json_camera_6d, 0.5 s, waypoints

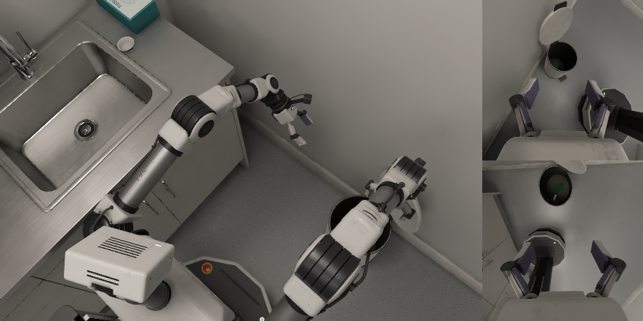R 387 118 1148, 10 39 91, 74 58 -33, 96. L 214 -91 1421, 64 62 46, -32 76 -57, 82. Camera 2064, -11 -39 -91
{"right": {"position": [0.387, 0.118, 1.148], "rotation": [0.664, -0.711, 0.232, 0.741, 0.582, -0.335], "gripper": 0.096}, "left": {"position": [0.214, -0.091, 1.421], "rotation": [0.697, -0.217, -0.683, -0.324, 0.755, -0.570], "gripper": 0.082}}

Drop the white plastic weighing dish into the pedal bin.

{"right": {"position": [0.387, 0.118, 1.148], "rotation": [0.663, -0.712, 0.231, 0.741, 0.582, -0.336], "gripper": 0.096}, "left": {"position": [0.075, -0.220, 1.349], "rotation": [0.826, -0.242, -0.510, -0.154, 0.772, -0.616], "gripper": 0.082}}
